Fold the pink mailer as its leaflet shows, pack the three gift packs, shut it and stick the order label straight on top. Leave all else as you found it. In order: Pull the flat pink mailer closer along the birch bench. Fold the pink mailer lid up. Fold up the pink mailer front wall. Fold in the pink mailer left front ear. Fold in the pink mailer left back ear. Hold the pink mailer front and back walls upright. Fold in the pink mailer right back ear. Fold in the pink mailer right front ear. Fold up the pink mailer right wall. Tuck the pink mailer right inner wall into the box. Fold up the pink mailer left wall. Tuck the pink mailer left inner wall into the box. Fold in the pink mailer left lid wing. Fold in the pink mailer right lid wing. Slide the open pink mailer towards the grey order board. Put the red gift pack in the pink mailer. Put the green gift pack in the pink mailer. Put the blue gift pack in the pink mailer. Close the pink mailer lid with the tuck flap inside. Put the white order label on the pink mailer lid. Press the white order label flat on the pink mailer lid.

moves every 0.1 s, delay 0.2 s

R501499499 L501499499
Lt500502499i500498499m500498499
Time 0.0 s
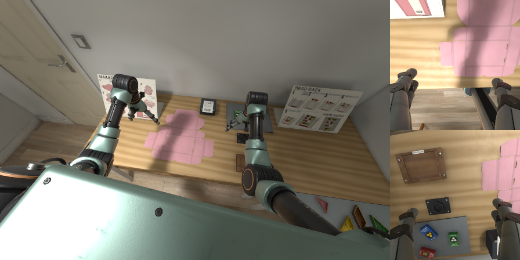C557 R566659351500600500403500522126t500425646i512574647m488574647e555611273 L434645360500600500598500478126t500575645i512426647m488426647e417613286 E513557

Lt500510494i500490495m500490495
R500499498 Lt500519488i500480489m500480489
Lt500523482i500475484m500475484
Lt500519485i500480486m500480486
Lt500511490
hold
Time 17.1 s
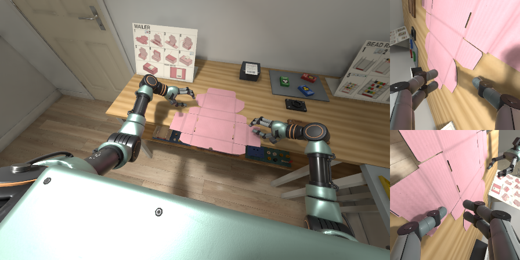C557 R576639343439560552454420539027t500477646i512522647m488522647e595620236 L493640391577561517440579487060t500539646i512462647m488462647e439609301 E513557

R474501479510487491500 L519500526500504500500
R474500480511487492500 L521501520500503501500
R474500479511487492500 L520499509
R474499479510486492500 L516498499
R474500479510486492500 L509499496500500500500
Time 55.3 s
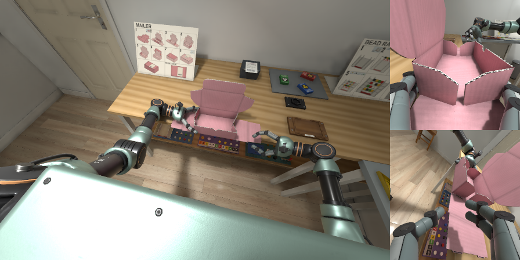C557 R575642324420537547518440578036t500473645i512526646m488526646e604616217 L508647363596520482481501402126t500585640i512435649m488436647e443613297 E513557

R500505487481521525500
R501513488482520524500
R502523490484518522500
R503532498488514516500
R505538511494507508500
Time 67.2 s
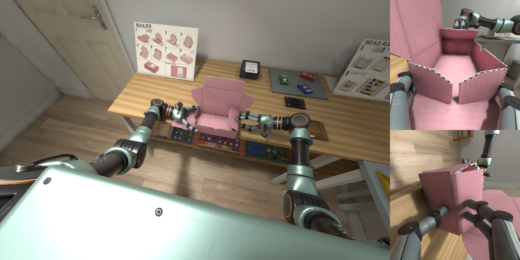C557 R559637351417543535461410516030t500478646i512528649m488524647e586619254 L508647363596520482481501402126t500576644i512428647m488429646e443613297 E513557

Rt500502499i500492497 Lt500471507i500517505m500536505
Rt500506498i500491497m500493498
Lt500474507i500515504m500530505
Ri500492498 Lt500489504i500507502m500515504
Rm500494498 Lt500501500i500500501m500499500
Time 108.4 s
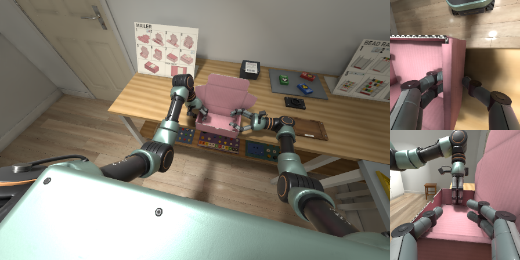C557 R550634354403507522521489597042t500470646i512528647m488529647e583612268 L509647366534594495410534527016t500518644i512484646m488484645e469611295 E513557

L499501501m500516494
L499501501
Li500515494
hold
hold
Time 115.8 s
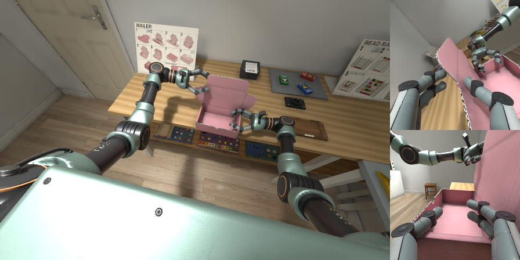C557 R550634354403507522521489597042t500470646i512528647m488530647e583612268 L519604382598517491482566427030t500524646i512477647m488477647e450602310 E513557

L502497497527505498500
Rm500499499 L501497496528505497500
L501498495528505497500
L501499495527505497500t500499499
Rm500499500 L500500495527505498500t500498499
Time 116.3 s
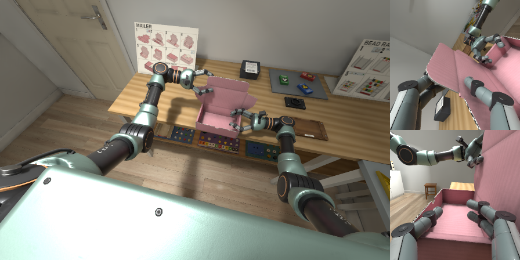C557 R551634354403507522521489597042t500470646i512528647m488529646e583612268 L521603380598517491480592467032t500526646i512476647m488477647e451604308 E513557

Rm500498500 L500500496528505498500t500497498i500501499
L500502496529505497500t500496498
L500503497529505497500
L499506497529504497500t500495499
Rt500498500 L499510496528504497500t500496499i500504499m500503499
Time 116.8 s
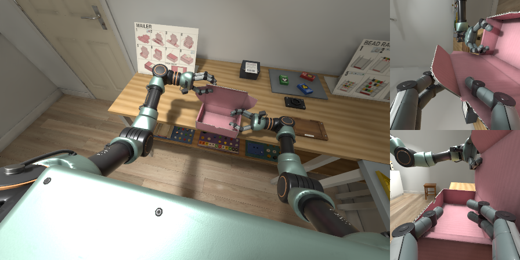C557 R550634354403507522522489597041t500470646i512528647m488530646e583613268 L521604377598517490484598515032t500526645i512475647m488477647e450607306 E513557

L499516496523504498500t500493498i500507498m500507498
L500521497516503499500t500492497i500510497m500509497
L500521499509501500500t500498499i500508498m500506498
L501515501t500504501i500506499m500501500
Rm500497501 L501511501500501501500t500507503i500503500m500501500
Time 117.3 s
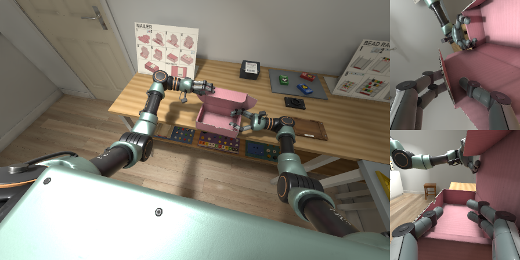C557 R551634354403507522522489597041t500471646i512528647m488530646e583613268 L521609375598517492489587549018t500514642i512476646m488481646e450610303 E513557

Rt500497500 Lt500508503i500502500m500501500
Lt500507502i500502500
Rm500497500 Lm500503500
R500512495 L501505501t500505501i500502500m500502500
R500512493t500498499m500496499 L500505498 B502500500
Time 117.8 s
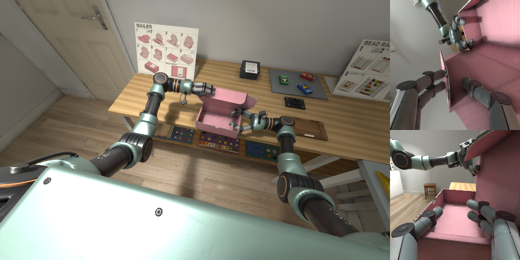C557 R551634354403507522522489597042t500470646i512528647m488530647e583613268 L521611375598517491489586549027t500520644i512475647m488477647e450610303 E513557

R499512489 L499505494t500504501 B506500500
R498512486 L499504492 B510500500
R498512486 L499504492t500500499i500504499m500505499 B510500500
R499512487t500496501 L499504492t500498500i500505499m500506499 B509500500
R500512489t500496501m500498500 L499504494t500498499i500506498 B506500500
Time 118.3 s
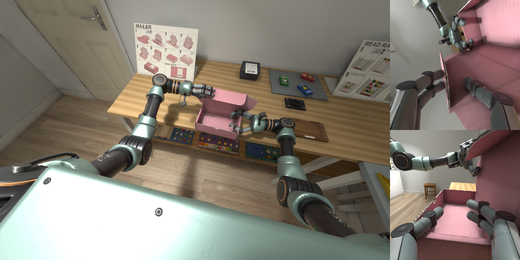C557 R550634351403507522521489597040t500471645i512528647m488528646e583615264 L520611372598517491489586549031t500523645i512473647m488476647e449612300 E513557

Lt500497499i500507498m500508498
Lt500498499m500507498
Rm500499500 Li500505499
Lt500501501m500506499
hold
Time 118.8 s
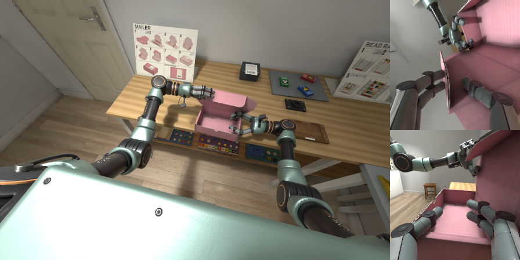C557 R550634349403507522521489597041t500470645i512528647m488528646e582616262 L520611370598517491489586549027t500520644i512475647m488477647e448613298 E513557

Rm500499500 Lm500505499
Lt500501500i500504499
Lt500502500i500503499m500504499
Rm500499500 Lt500503500
hold
R501500500500500500500 L501500501500500500500t500501500i500504499m500505499
R501505499 L501502501t500497499i500506499m500507498
R501511497503499503500 L501504501499500501500t500493498i500508498m500509498
R501513495 L500504500t500493498i500509498m500509498
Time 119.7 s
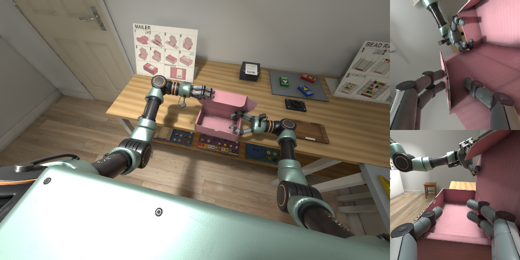C557 R549634349403508522522490597043t500468645i512528647m488528646e582616261 L520611370598517491490586550030t500523644i512475646m488477647e448613298 E513557

R501513496t500499501 L500504501
Rt500499501m500500501 Lt500500501i500505499m500507498
Lt500503501i500503499m500505499
Lt500505502i500502500m500504499
Rm500499500 Lt500505501i500501500m500503499
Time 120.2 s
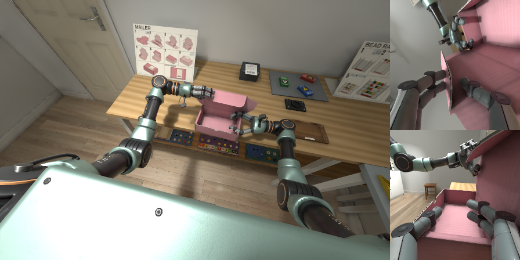C557 R550634350403507522521489597043t500469646i512528647m488530647e583616263 L520611371598517491490586550022t500517643i512478646m488478647e449613299 E513557

Rt500500499m500498499 L500504502498500501500t500504501
L500497503489499502500t500504501i500501500m500502500
Rm500498499 L501486505478496503500t500506501i500498500m500498500
Rm500498500 L500483507471495503500t500507501i500496500m500495500
L497486508468494503500t500507501i500496500m500493500
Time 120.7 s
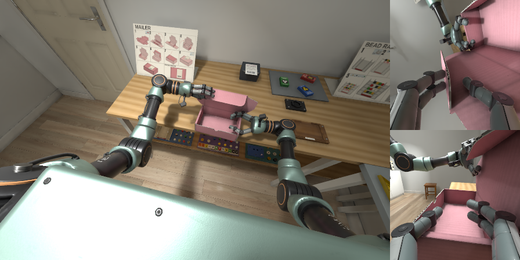C557 R550634349403507522521489597042t500470645i512528647m488529646e583616263 L520609371598518491487592536030t500523645i512475647m488478647e449612300 E513557

L487492510470495503500i500497500
Rt500500499 L473495513474496503500t500502500
Rt500500499 L463497515480496502500
Rt500500501 L459500514485497501500
Rt500499501 L461502514487497501500
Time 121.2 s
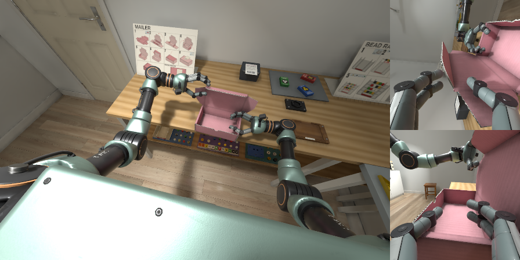C557 R550634349403507522521489597041t500470645i512528647m488529647e583616262 L510604377598518491481597486041t500530646i512471647m488471647e442608305 E513557

L466503515486497502500
L478506517481496505500
L492509518475494508500
Rm500499500 L500512518472492509500
L503512518471492510500
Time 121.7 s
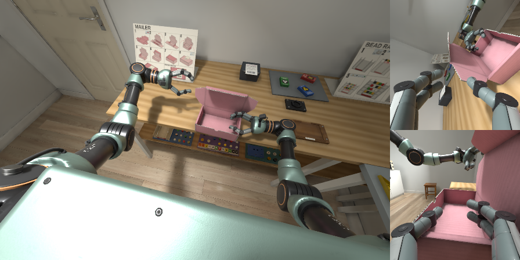C557 R550634349403507522521489597042t500470646i512528647m488529647e583616262 L495607385597521492477586454041t500530646i512471647m488471647e436600311 E513557

L503513518471491510500
L505513517471491510500
L508515513471491509500
L512515509471490509500
Rt500501500 L518518504472489509500
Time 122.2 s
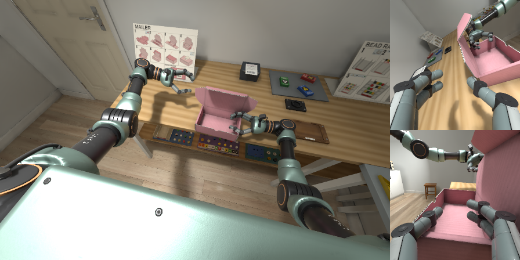C557 R550634349403507522521489597042t500470646i512528647m488529647e583616262 L497614393594533492477545414042t500530646i512471647m488471647e441590319 E513557

L523519499472489509500
L519514498480492507500
L509506500492496503500
hold
Lt500501500
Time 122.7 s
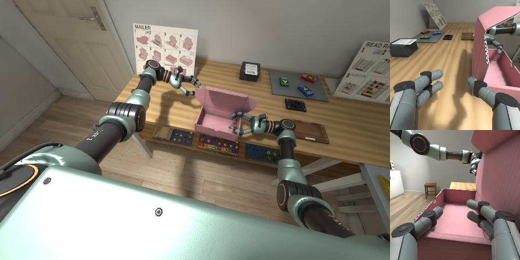C557 R550634349403507522521489597041t500470646i512528647m488529647e582616262 L504621394591541491488507401041t500530646i512471647m488471647e447589320 E513557

hold
Rt500499500 L500499492503503500500
L499498480507506499500
L500500472510507499500
L503501470510506499500
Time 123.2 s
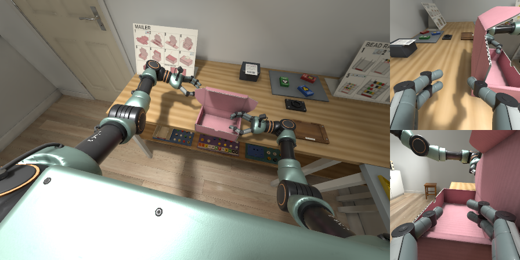C557 R550634349403507522521489597042t500470646i512528647m488529647e583616262 L504621390591541490484512402042t500530645i512471647m488471647e445594317 E513557

L510502473
L517502478499500499500
L524501487491497500500
L529499496484493502500t500504501
Rt500501500 L530499507480491503500
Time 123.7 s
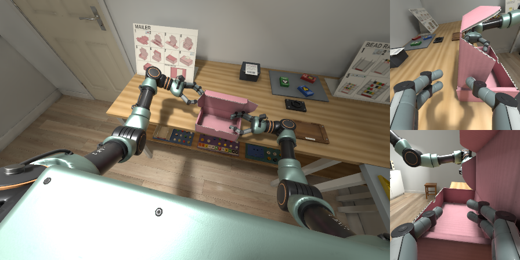C557 R550634349403507521521489597042t500470646i512528647m488529647e583616263 L510621378591541488481516403039t500528645i512471647m488471647e446606306 E513557

L528501514479490503500t500505501
L523505519480491502500
L520507521481491502500
L513506516486493502500
Lt500498500
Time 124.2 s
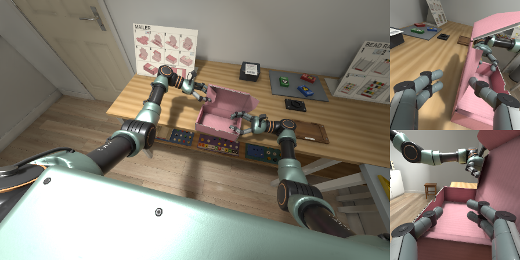C557 R550634349403507522521489597041t500470646i512528647m488529647e583616263 L522622384591540488496480402045t500533646i512471647m488471647e455598313 E513557

L493498495507502500500t500497500
Rt500499500 L481494483519507498500t500496500
R503506497502501502500 L464494482521509497500t500496500
R508498497502504502500 L451497490516508498500t500496500
R517489496501505501500 L447501488510507495500t500498500
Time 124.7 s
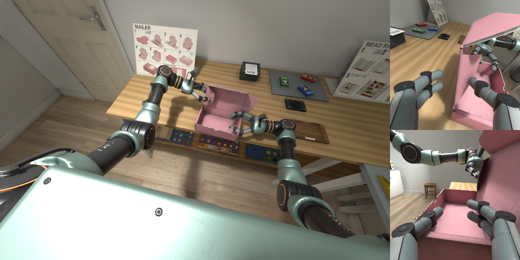C557 R550634349403507523522489597041t500470646i512528647m488529647e583616261 L515621380591541489490495401043t500531646i512471647m488471647e450604309 E513557

R526480494501506499500 L451504477505507490500
R538478490499506495500 L464509462502509484500t500501500
R548481487497505492500m500501500 L481514453501511480500
R554483491494508488500 L508519457500510480500
R556481498491512484500 L533522469498508483500
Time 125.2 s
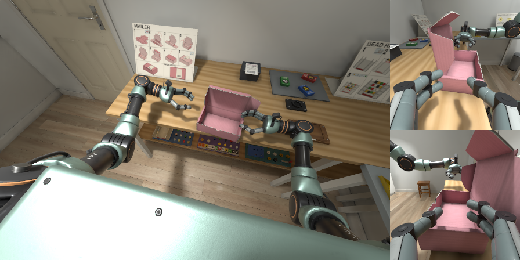C557 R566626345407515532531490595041t500470646i512528647m488528647e594616251 L494624365595523479477509403042t500530646i512471647m488471647e433611298 E513557

R548484514490513485500 L544519481498506489500
R536488533493510488500 L541514491499503495500
R522493547496506493500 L527513497
R509498550 L511516499
R492501545499500499500 L502515499
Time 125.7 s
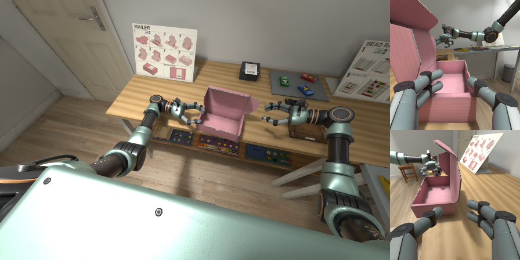C557 R588620357420540544546494589042t500470646i512528647m488529647e604607259 L511633356595505471470512405042t500530646i512471647m488471647e444614296 E513557

R471504535498499500500 L500514498499500501500
R464506524497498501500 Lt500499499
R479505512
hold
hold
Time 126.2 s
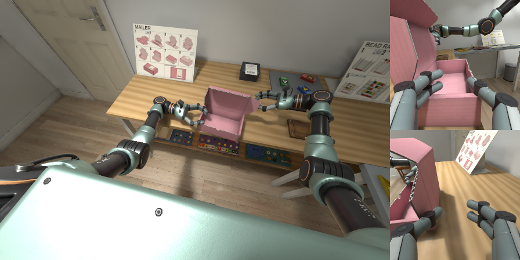C557 R579622374418540541544497590042t500470646i512528647m488529647e596599277 L513634357596505471470514406042t500530645i512471647m488471647e447613298 E513557

Lt500501500
hold
R500500501
R501501502
hold
Lt500501501
hold
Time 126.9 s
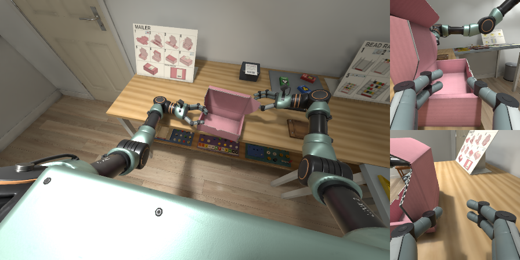C557 R579622374419540542544497590042t500470646i512529647m488529647e595599277 L513634357596505471470514406041t500530645i512471647m488471647e446613298 E513557

hold
R500499489504500498500 Lt500501500
R500498477508499495500
R497498471510498494500 Lt500501500
R493499472510498495500
R485501477508497496500
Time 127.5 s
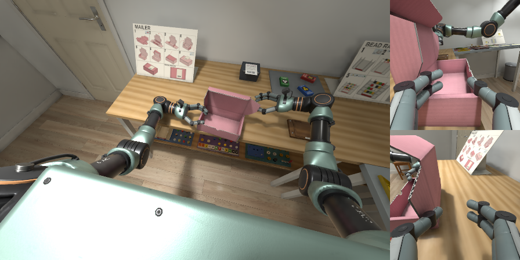C557 R579621366421541545543486589041t500470645i512529647m488529647e597607267 L513634357595505471470514406042t500530645i512471647m488471647e446613298 E513557

R478502484505497497500 Lm500501500
R474501495498501502500
R473501506490505507500
R476500518485508510500t500496501 Lt500502500
R482499525482509511500t500496501 Lt500502501
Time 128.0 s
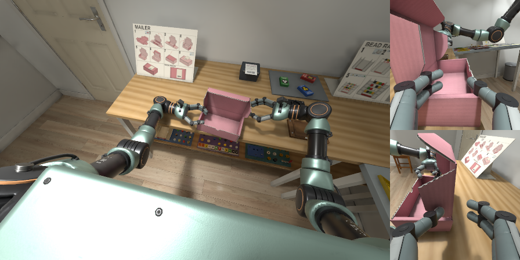C557 R569622360421541546543484589040t500472645i512529647m488529647e592614259 L513634357595505471470514406041t500530645i512471647m488471647e446613298 E513557

R489501530481510511500
R494504530481510510500 Lt500502501
R497505523486507508500
R498503515492505505500 Lt500502500
R500501504498502501500t500501500
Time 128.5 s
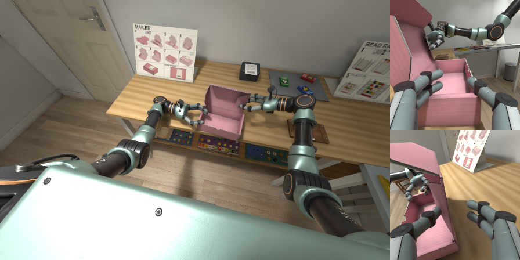C557 R564623372420540545556520581044t500467646i512529647m488529647e586609271 L513634357596505471471514405042t500530646i512471647m488471647e446613298 E513557

R500499495504499497500t500502500
R502497486509496494500 Lm500502500
R506496478513493492500t500503500 Lt500502499
R516496472514493492500t500503500
R527498470512494494500t500503500 L499511498
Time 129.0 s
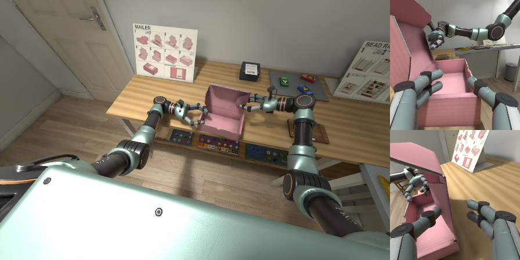C557 R565622368421541546553509584044t500468646i512529647m488529647e588612266 L513634357596505471471514405042t500530646i512471647m488471647e446614298 E513557

R537499473507496496500 L502507501498503501500
R542500478t500500499 L504501503498504501500
R540500486 L500495503498505500500
R533500492t500499500 L491490502498504500500
R520499495 L473488507t500498500i500502499m500501500
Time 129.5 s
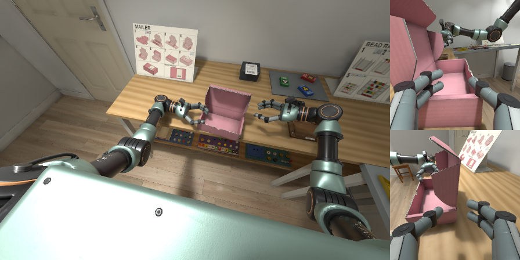C557 R583621355421541546548495587041t500470645i512528647m488529647e602611254 L514633358594506468467513406043t500532645i512471647m488473646e447611300 E513557

L458490512t500494499i500505499m500504499
R498498498 L452488517t500498500i500499500m500498500
L456486518i500498500
L474490511
L491496503i500499500
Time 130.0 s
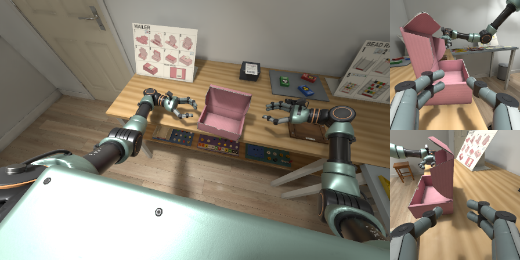C557 R588621353421541546548495587042t500470646i512529647m488529647e605609253 L495628365594505466466512407040t500529645i512472646m488473646e439604307 E513557

hold
hold
hold
hold
R499499498 L499499498
L499498497
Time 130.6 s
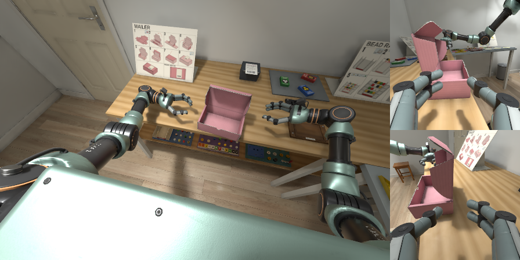C557 R588621353421541546548495587042t500470646i512529647m488529647e605609253 L492627366594505466465512407042t500530645i512471646m488471646e438602309 E513557

R499498498
R499499498
hold
hold
R498499500 L498499498
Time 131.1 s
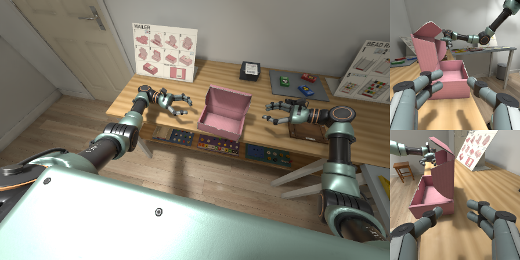C557 R588621353421541546548495587042t500470646i512529647m488529647e605609252 L492627365594505466465512407042t500530645i512471646m488471646e437603308 E513557

R495499501500499500500 L495499497500499500500 B501500496
R491499503500498500500 L490499496500498500500 B501500491
R487499505500497500500 L486499496501497500500 B502500487
R484499506501497500500 L483500495500497500500 B503500484
R482499507500496500500 L481499494500497499500 B503500481
R482499507500496500500 L480499493500496499500 B503500480
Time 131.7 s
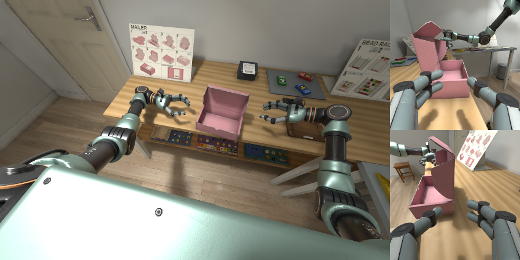C557 R583621355419541543545495589042t500470646i512529647m488529647e602610256 L488627364595506469469512406042t500530645i512471646m488471646e433606305 E513557

R482498506500496500500 L481499492500496500500 B503501481
R484499504500497500500 L484499493500497500500 B503501484
R487499504500498500500 L487499495500498500500 B502500487
R492500502 L492499497 B502500491
R497499500500499500500 L497499497500499500500
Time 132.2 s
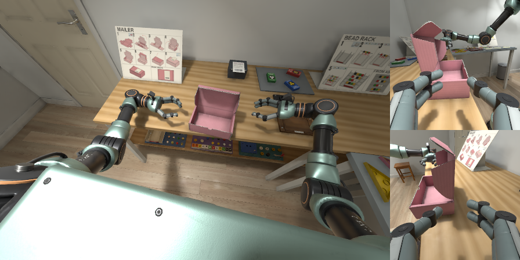C557 R574621358417540538539495592042t500470646i512529647m488529647e596610262 L478627362597505475474512404042t500530645i512471646m488471646e425609298 E513557

R499499499 L499499498
hold
hold
hold
hold
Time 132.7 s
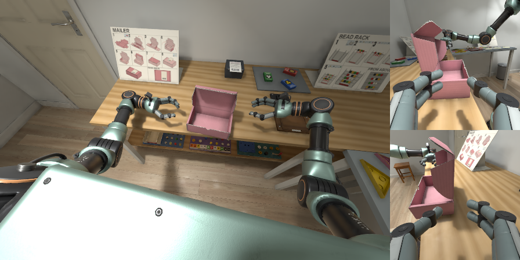C557 R573621359416541537538496592042t500470646i512529647m488529647e595610263 L477627361597505476476512404042t500530645i512471646m488471646e423609296 E513557

R501495491500502499500 L500507502499500502500t500509500i500491500m500491500
R502491483500503498500 L500515506498499505500t500518500i500483500m500483500
R503490479500504498500 L501518508498498506500t500525500i500475500m500475500
R504490479499504498500 L501519508498498506500t500525500i500473500m500473500
R503491480499504498500 L501519508498499506500t500529500i500471500m500472500
